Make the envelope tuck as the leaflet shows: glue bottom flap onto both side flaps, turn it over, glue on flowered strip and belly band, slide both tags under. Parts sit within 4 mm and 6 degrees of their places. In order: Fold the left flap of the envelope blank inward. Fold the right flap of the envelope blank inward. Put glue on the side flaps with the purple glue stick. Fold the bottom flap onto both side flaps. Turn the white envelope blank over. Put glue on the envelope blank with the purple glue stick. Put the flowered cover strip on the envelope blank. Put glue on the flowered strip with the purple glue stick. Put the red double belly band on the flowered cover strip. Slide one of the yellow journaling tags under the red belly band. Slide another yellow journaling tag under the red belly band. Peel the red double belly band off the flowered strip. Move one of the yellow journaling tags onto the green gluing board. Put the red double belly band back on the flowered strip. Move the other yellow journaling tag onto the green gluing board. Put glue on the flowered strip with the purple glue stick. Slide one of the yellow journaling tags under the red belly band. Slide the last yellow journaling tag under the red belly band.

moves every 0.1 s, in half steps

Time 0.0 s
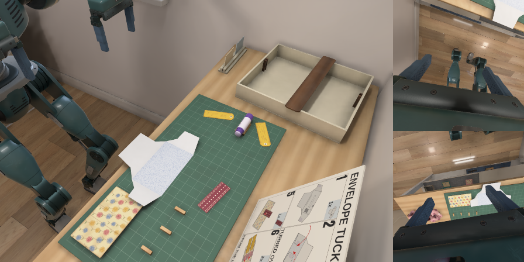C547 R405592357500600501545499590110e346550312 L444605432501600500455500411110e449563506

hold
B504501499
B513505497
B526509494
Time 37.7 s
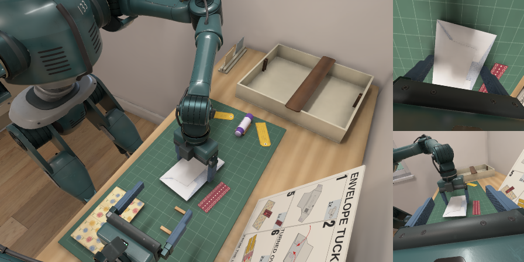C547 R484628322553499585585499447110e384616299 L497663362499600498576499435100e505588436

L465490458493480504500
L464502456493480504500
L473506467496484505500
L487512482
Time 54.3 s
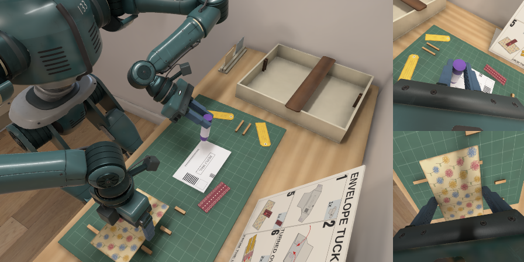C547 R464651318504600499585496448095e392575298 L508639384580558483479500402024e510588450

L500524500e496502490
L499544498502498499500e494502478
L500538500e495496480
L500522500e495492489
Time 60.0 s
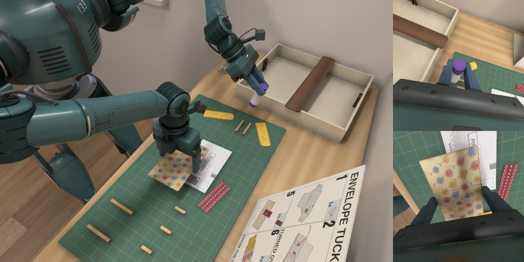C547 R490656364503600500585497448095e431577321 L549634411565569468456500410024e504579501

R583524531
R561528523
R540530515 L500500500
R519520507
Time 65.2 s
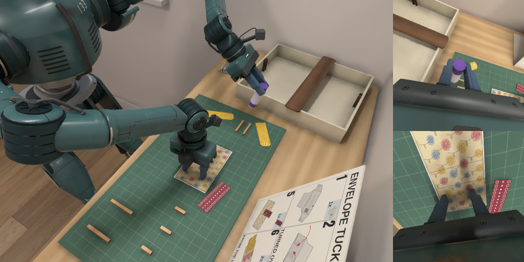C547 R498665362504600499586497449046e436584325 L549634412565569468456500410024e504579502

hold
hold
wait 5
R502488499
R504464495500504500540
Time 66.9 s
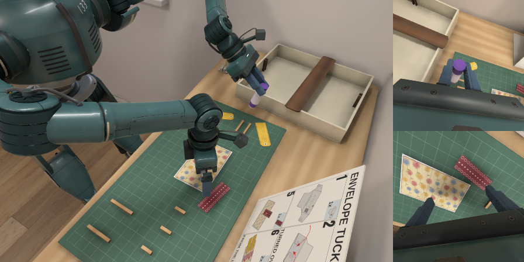C547 R504655353501600500504500400110e435580325 L549634412565569468456500410024e504579502

R518500472500598500500e508492514
R520500471502600499500
R519502474502584499500
R518506475502560499500
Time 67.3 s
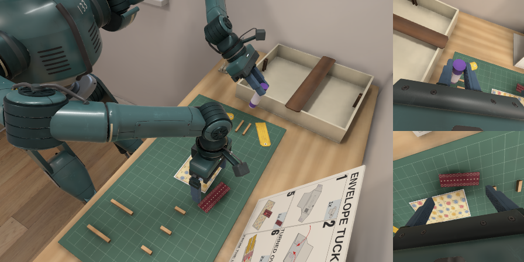C547 R508655347501600501441501420110e437580328 L549634412565569468456500410024e504579502

R518512475500534500500
R518516475500514500500
R509512485500504500500
hold
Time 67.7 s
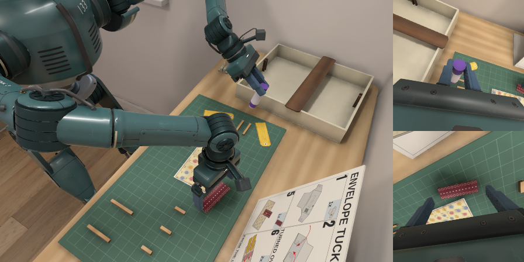C547 R511658343501600501432501427110e439583329 L549634412565569468456500410024e504579502

R500500500
hold
R500502500
R501518502
R502532503
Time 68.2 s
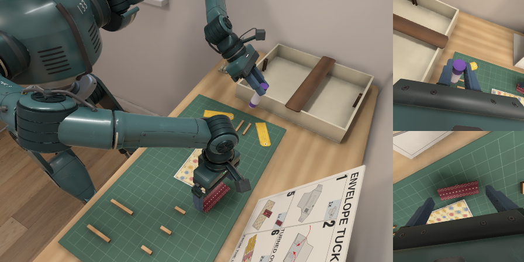C547 R511659343501600501432501427110e439584329 L549634412565569468456500410024e504579502

R500534504
R501526502498500501500
R500518500
R500510500
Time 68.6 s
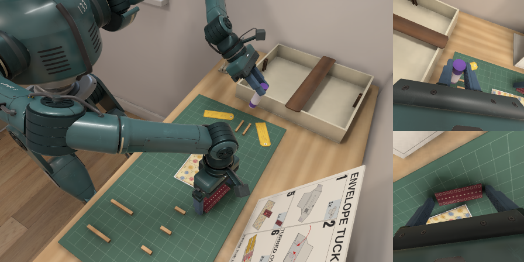C547 R511665344500600500432500427110e440587331 L549634412565569468456500410024e504579502

hold
hold
R500500500500500500479
hold
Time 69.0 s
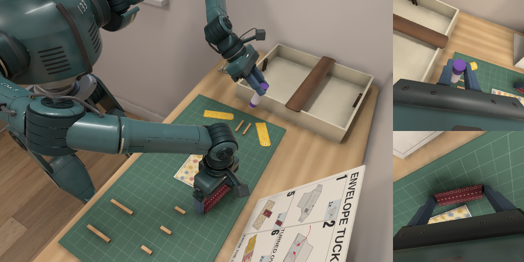C547 R511666344501600500432500427100e440588331 L549634412565569468456500410024e504579502

hold
hold
hold
hold
R494472499500498500500 L479502461502498499500
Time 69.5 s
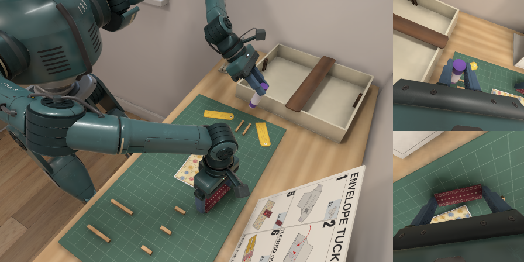C547 R511665344500600500432500427095e440588331 L549634411565569469457500410024e504579502

R487446494500490500500 L457502426501496497500e529484417
R468446482500466500500 L446502409499494494500e530484400
R448466476500440500500 L446502411497494495500
R432480469500420500500 L446502411498496497500
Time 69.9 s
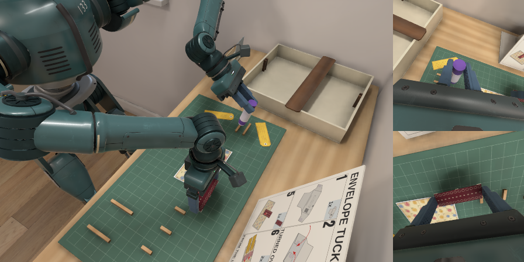C547 R504656341501600499452500412095e433580323 L538635394568567470460500408024e510576482

R424488464498408501500 L447502410497496495500
R420490462498404501500 L447502410499496494500
R420490462498404501500e426486444 L449502414499494494500
R419490463498402501500e422486449 L449504414497496495500
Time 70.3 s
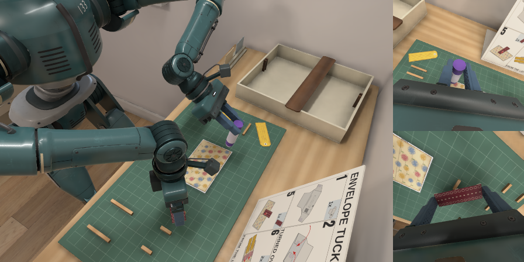C547 R485653331503600499531498405095e418576309 L525635372573563472464501407024e510577457

R421490464498404501500e421492455 L451508420498496497500
R423492465498404501500e419496460 L458516432
R426492468498410501500 L470524448499500498500
R455494481498444501500 L485518472
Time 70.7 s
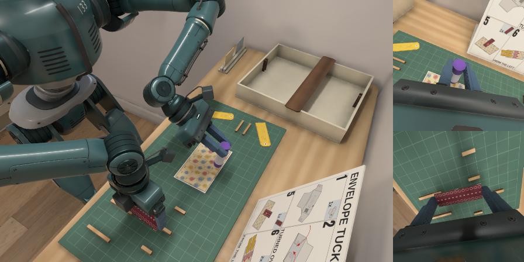C547 R469651324505600499584496445095e400575300 L517639359574562473466500406024e506580439

R487498494498480501500 L495506491
R500500500
hold
hold
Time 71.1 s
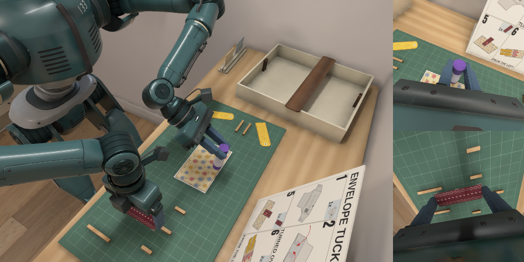C547 R468651324504600499586496449095e398575299 L517639358574562473465500406024e505581438

hold
L500518500
L500534500
L498532501
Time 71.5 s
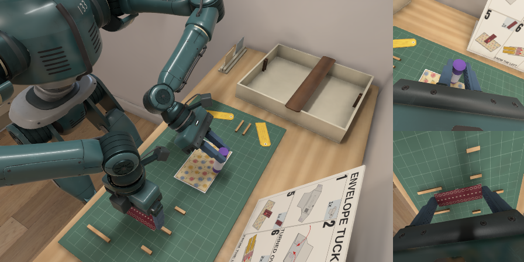C547 R468651324504600499586496448095e398575299 L517644358574562473465500406024e505583437

L499520503
L504510510500496500500
L510504517500494500500
L514500522501494502500
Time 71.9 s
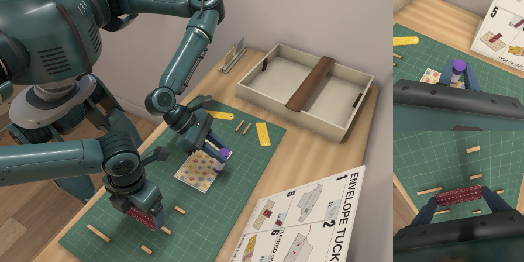C547 R468651324504600499586496448095e398575299 L519646361575562475468500405024e506585438

L508498525500494500500
L482488528498496497500
L456480532499498494500
L454496528499498494500
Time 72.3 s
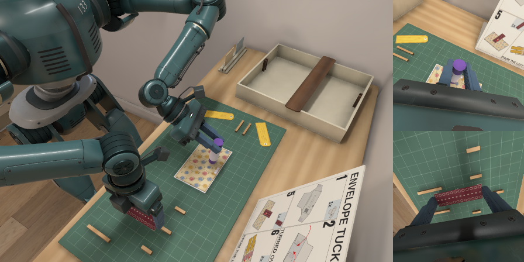C547 R468651324504600499586496448095e398575299 L513643367577559476470500405024e506583441

L465518519499500494500
L475518501500502496500
L482506485500504500500
L485502476501506502500
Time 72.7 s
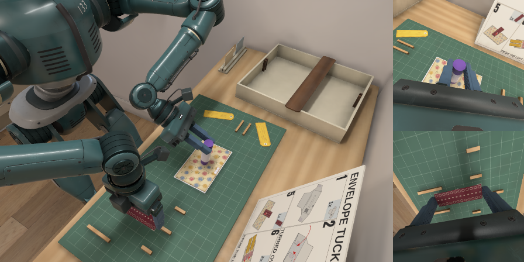C547 R468651324504600499586496448095e398575299 L508646367577558474468500405024e505585438

L486500478500508500500
L484488493
L477478509
L464482522
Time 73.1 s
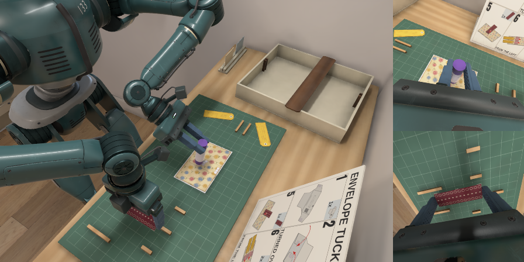C547 R468651324504600499586496448095e398575299 L504643366577558472466500406024e505583436

L456498527
L468516520
L486526511
L500518512500498500500
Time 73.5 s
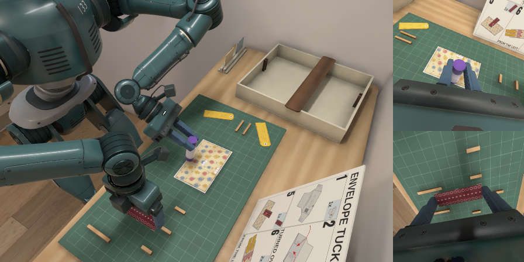C547 R468651324504600499586496448095e398575299 L498646370577558472466500406024e504585435

L509506518500494500500
L514504522501492502500
L516498523503494501500
L515474517503496501500
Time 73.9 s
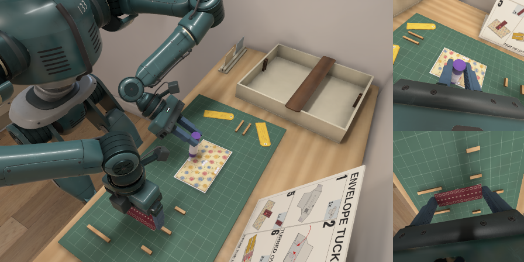C547 R468651324504600499586496448095e398575299 L501646375578558476470501405024e505585437

L515448509499496503500
L528450516492488514500
R505500504 L544470527487478529500
R527504533 L563494539484466543500
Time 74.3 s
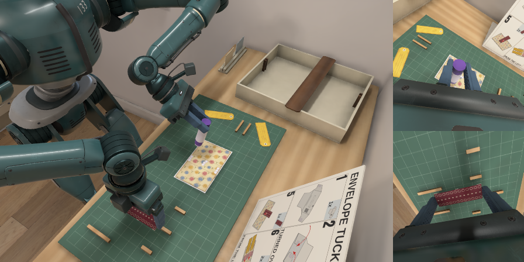C547 R469651325504600499585496448095e398575300 L508637379570568481483490402024e509580448

R551508565 L573510547480460552500
R562508579 L574520551478458556500
R562508579 L567524553476458557500
R562508579e577502549 L560528552476458557500
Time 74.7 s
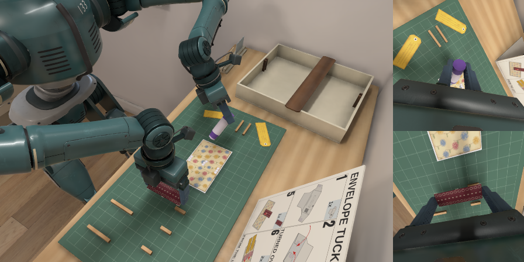C547 R482653342504600499585496448095e415576307 L524641390541590486522475406024e512585470

R562508579e577504556 L556532553477458554500
R561508577e571510558 L551534553480458555500
R560508576e565514561 L545534550480458555500
R557512573 L539536549478458556500
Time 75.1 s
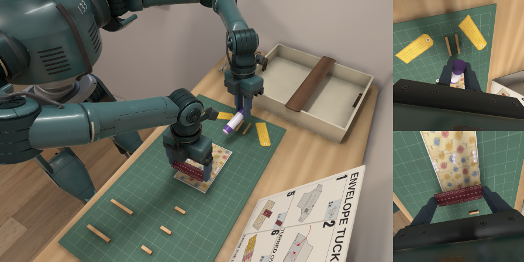C547 R496655359503600499585497448095e431578320 L534649402506597478561479423024e511592485

R551518565502498499500 L534538547478458556500
R541530552 L529536543478458556500
R529536536 L520534537479460550500
R517524520 L512532523487476532500
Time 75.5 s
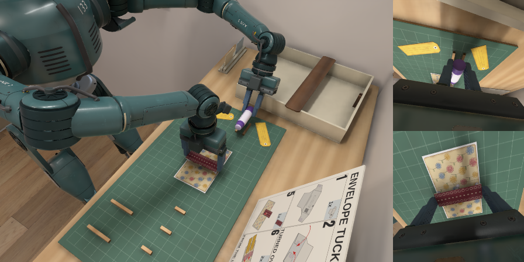C547 R504661369503600500586497449095e440584331 L540657411478589460585498448024e508600492

L504530507496492509500
R499500498 L499530498
L497528499
L498520501
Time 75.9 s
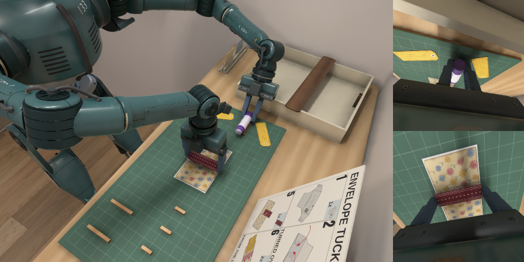C547 R504661370504600500586497449095e441584332 L540662411477588459586499449024e508603492

L500512500500500500522
hold
hold
L500500500
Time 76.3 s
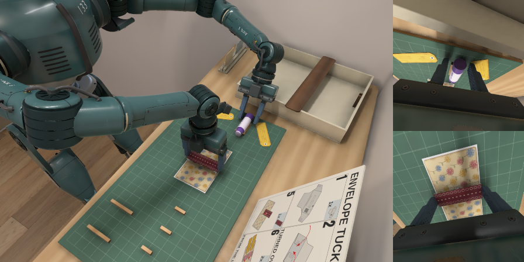C547 R504661370504600500586497449095e441584332 L540664411477588459586499449046e508604492

hold
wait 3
R501508502
R501514502498502501500
R501516502
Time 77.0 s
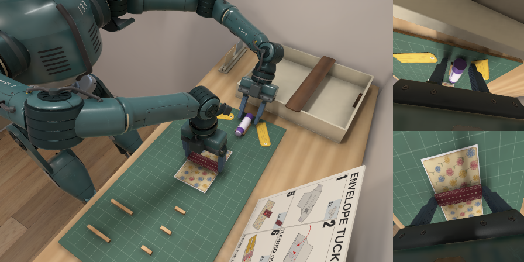C547 R504663370504600500586497448095e441585332 L540664411477588459586499449046e508604492

R500514500
R500512500
R500510500
R500510500
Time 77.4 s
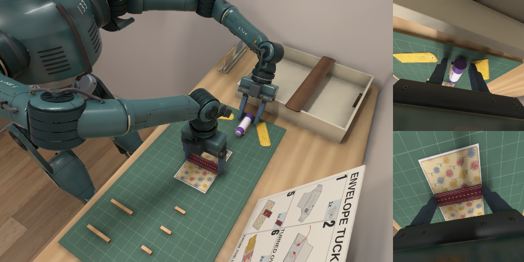C547 R504665370504600499585496448095e441586333 L540664411477588459586499449046e508604492

hold
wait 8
R500504500
R500500500501500502510
R498498501500500500508
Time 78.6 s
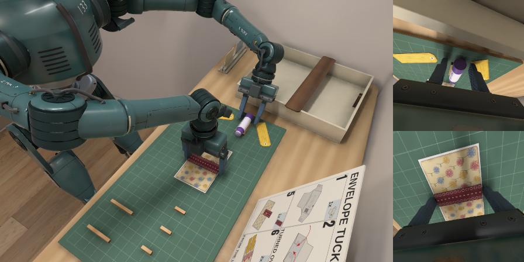C547 R504665370503600499585497448105e441586333 L540664411477588459586499449046e508604492

hold
R500498500
hold
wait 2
R497478499502500499500 L506484499503498501495
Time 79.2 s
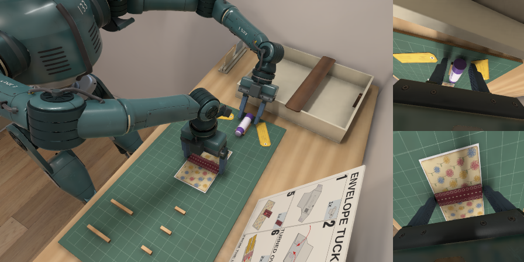C547 R504664370504600499585496448103e441586333 L540664411477588459586499449046e508604492

R493458497503502498460 L511470495506492499500
R490458495510512489460 L517472490517480494500
R486472492517522478460 L523486488531466493500
R482482490527534464460 L530492484539456490500
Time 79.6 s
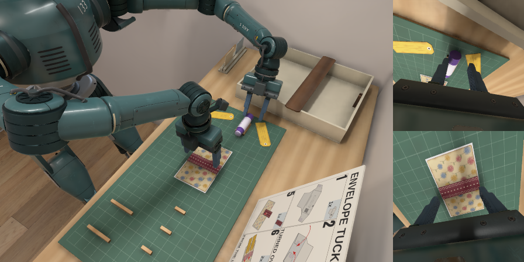C547 R502656369513599505580493441080e435581325 L544659409485594469593502462041e510600487

R480484486536542455460 L533496485542452488500
R477490489537544454460e414496421 L528500488536458490500
R478494490535540457460 L522500489530466491500
R477496493534538460460 L519500493525470492500
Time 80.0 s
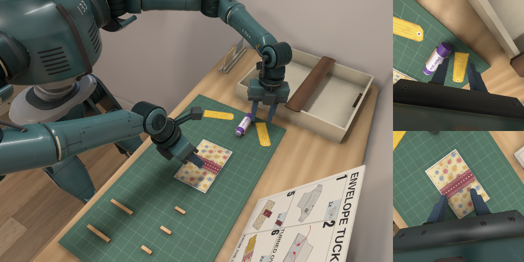C547 R498654366549585520554489416044e418581308 L550659406498600493600501493041e512595474

R475500490534536463460 L513498494516482495500
R474502488528532466465 L503500498e501492486
R474510488519524477500
R477516489509512488500
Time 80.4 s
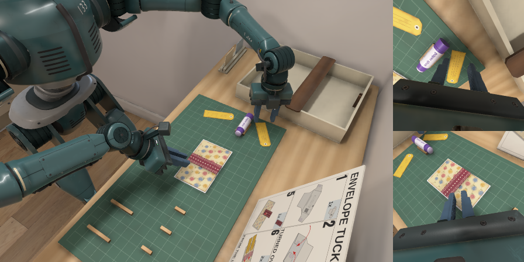C547 R492654364570568522532497405013e402597299 L552658405501600500600499502041e512594469

R487514494504504495500
hold
R500502500
hold
L500502500
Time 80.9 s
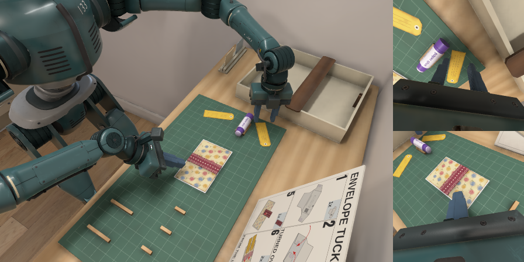C547 R490656362573564521529498404000e399600299 L552658405501600500600499501041e512594469

L499516498500498500500
L499532498
L497534499
L497528499
